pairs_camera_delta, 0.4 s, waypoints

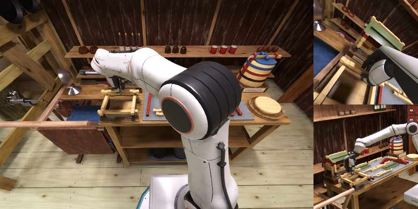R -219 -84 774, -1 67 74, -1 -74 67, 13, tips 22 50 176, 33 84 178, 8 84 177, -14 61 79, -31 59 72. Base. Camera 634, 0 -67 -74

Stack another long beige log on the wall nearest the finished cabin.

position x=+0 y=+2 z=+5 rotation rx=-0.1 ry=-0.7 rz=-0.1 grip=-12 thumb thumb_x=+2 thumb_y=+17 thumb_z=-5 index index_x=-1 index_y=-9 index_z=-3 middle middle_x=+0 middle_y=-8 middle_z=-3 ring ring_x=+0 ring_y=+0 ring_z=+0 little little_x=+1 little_y=+0 little_z=+0 | base forward=+0 left=+0 turn_left=+0.0
